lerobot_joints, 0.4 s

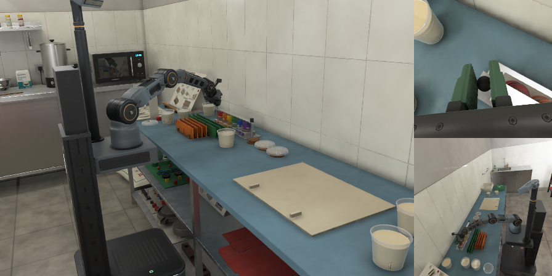R joints -25 62 48 20 25 153, 730 350 932, 58 44 -69, 61 -79 0, 19. Torso joints 466. Base. Camera -273 -1642 1390, 40 87 -30, 90 -43 -4
{"j1.pos": -25.5, "j2.pos": 62.3, "j3.pos": 48.0, "j4.pos": 20.4, "j5.pos": 25.2, "j6.pos": 153.0, "grip.pos": 20, "t1.pos": 466.5, "forward.pos": 0.0, "left.pos": 0.0, "turn_left.pos": 0.0}

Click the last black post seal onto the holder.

{"j1.pos": -25.5, "j2.pos": 65.0, "j3.pos": 46.9, "j4.pos": 21.7, "j5.pos": 23.6, "j6.pos": 151.6, "grip.pos": 1, "t1.pos": 466.5, "forward.pos": 0.1, "left.pos": 0.0, "turn_left.pos": 0.0}
